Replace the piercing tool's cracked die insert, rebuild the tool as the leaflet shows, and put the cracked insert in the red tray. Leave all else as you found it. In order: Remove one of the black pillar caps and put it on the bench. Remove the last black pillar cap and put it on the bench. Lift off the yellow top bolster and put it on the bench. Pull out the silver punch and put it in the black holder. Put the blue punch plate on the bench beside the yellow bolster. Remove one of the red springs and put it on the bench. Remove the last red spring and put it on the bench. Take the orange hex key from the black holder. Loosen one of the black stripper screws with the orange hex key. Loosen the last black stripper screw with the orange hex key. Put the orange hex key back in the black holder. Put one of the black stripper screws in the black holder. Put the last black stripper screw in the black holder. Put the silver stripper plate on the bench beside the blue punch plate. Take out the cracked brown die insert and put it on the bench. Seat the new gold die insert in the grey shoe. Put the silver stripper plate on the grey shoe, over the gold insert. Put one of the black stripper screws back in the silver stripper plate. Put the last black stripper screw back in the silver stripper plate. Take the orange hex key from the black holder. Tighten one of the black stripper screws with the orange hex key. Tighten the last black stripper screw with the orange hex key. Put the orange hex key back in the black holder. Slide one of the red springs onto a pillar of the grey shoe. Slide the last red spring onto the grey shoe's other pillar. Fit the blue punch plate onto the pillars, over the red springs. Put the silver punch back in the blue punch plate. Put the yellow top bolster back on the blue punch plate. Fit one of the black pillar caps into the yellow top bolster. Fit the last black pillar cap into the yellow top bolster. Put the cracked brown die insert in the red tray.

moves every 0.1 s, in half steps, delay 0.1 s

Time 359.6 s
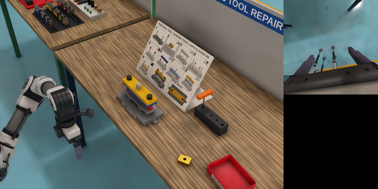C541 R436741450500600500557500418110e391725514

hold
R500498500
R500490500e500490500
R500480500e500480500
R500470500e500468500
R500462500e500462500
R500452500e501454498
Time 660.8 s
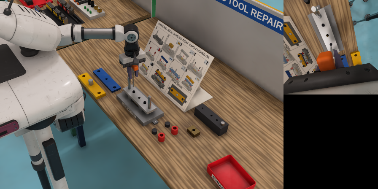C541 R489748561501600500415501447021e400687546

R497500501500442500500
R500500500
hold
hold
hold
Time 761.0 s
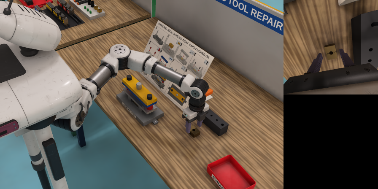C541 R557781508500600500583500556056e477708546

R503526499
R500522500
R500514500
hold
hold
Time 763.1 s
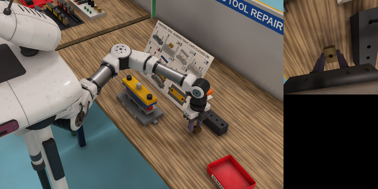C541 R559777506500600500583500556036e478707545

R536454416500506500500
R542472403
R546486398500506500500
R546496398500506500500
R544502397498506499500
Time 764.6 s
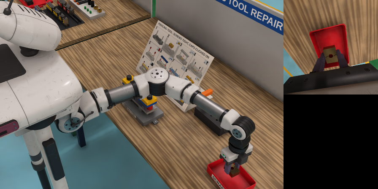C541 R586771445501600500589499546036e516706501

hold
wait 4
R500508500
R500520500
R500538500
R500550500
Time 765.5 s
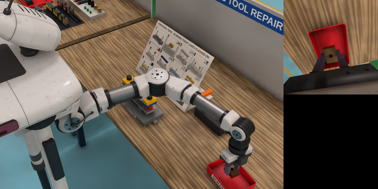C541 R586774445501600500589500546036e516708501

R500548500
R500536500
R500522500
R500516500
R500508500
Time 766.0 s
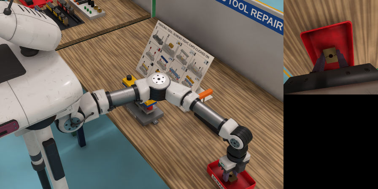C541 R586784445501600500589500546036e516713501

hold
hold
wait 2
R500502500500500500514
hold
hold
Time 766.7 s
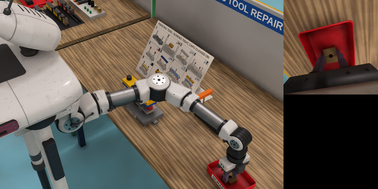C541 R586785445501600500589500546036e516713501

hold
hold
hold
R500494500
R500484500
R500464500
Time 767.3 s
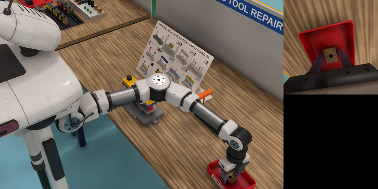C541 R586784445501600500589499546050e516713501

R500442500
R494420501
R483404503
R465404505
R442412506
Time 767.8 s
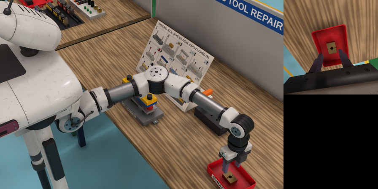C541 R584766445501600500589499546050e515705502

R423430510e467464552
R409444515501500503500e459470559
R408458514
R415468514
R433476510
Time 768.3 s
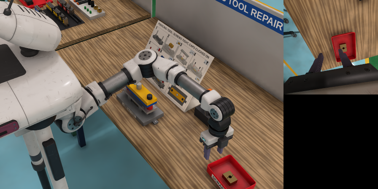C541 R564750448501600500589499546050e506695515

R455484505
R476492503
hold
R497500501
hold
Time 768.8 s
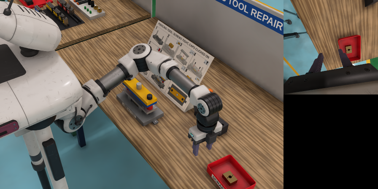C541 R555747450500600500589500546050e501692521

hold
hold
hold
hold
hold
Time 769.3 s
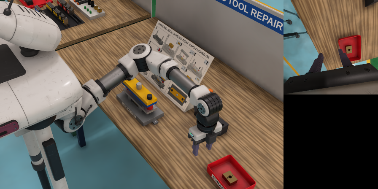C541 R555747449500600500589500546050e501692521

hold
hold
hold
hold
hold
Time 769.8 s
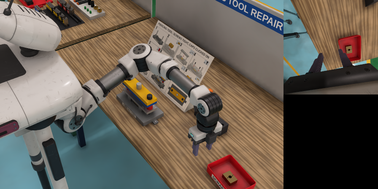C541 R555747449500600500589500546050e501692521

done
